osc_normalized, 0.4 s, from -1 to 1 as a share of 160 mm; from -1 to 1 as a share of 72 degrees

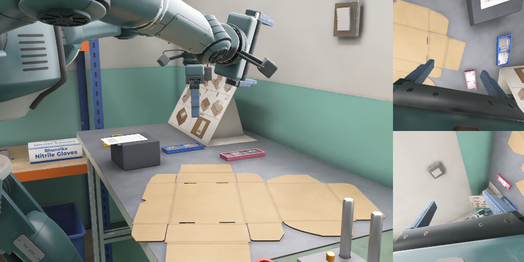R 547 29 323, 51 85 -13, -26 1 -96, 110. L 416 289 164, 1 -2 -100, 0 100 -2, 110. Base. Camera 429 -825 358, -1 97 -22, 100 1 -1

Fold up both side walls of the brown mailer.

[0.115, -0.242, -0.264, 0.093, 0.348, -0.235, -1.00, 0.008, -0.032, -0.075, -0.009, 0.004, -0.007, -1.00, 0.000, 0.000, 0.000]
